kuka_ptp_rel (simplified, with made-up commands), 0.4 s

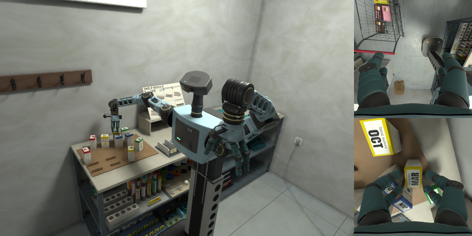R joints 72 102 -96 55 -72 73 -110, 209 -752 134, 0 0 -100, -51 -86 0, 48, tips 19 -32 131, 19 32 131, -19 32 131, -19 -32 131. L joints 5 143 8 72 -39 115 -95, 342 437 581, 0 0 -100, 0 -100 0, 112, tips 19 66 131, 19 -66 131, -19 -66 131, -19 66 131. Torso joints 793. Base. Camera 838 778 969, -59 -70 -40, -78 62 6

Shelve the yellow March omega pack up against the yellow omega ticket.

R: PTP_REL {A1 -1.24, A2 -2.88, A3 -5.48, A4 -2.87, A5 5.15, A6 -4.59, A7 -2.37}
R: GRIP(48.2)
